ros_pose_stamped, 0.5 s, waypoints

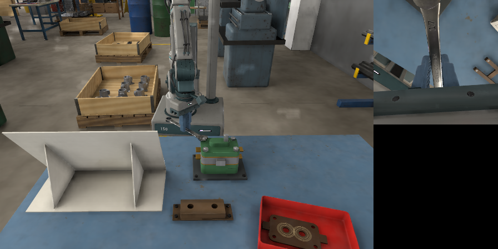R 384 63 120, 1 -1 -100, 77 -64 1, 16. Base. Camera 1234 165 635, -86 -10 -51, -11 99 -1
pose: {position: {x: 0.3838, y: 0.0627, z: 0.1201}, orientation: {x: 0.905, y: 0.426, z: 0.004, w: 0.007}}
gripper: {position: 0.0160}
base: {forward: 0.0000, left: 0.0000, turn_left: 0.000}

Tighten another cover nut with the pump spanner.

pose: {position: {x: 0.3589, y: 0.0902, z: 0.1211}, orientation: {x: 0.962, y: 0.273, z: -0.001, w: 0.001}}
gripper: {position: 0.0002}
